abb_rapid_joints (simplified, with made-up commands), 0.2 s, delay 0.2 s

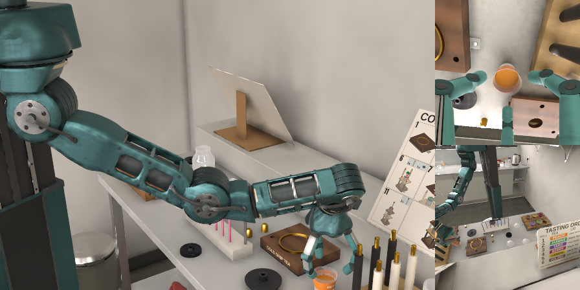R joints -37 52 50 41 -104 91, 472 382 84, 0 0 -100, 72 -70 0, 71, tips 0 -44 152, 38 22 152, -38 22 152. Torso joints 647. Base. Camera 859 -493 736, -57 74 -36, 80 60 -3
MoveAbsJ [-36.9,51.8,49.6,41.0,-104.3,90.7], v10, fine, tool0;
g_MoveTo 71.2;
Set_thumb [0.0,-44.0,152.0];
Set_index [37.7,21.8,152.1];
Set_middle [-38.3,22.1,152.2];
Set_torso [646.9];
Set_base [0.0,0.0,0.0];

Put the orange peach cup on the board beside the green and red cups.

MoveAbsJ [-37.0,51.5,45.0,40.3,-100.5,87.5], v100, fine, tool0;
Set_thumb [0.0,-44.1,152.0];
Set_index [37.3,21.9,152.1];
Set_middle [-38.6,22.1,152.2];
Set_base [-0.1,0.0,0.0];
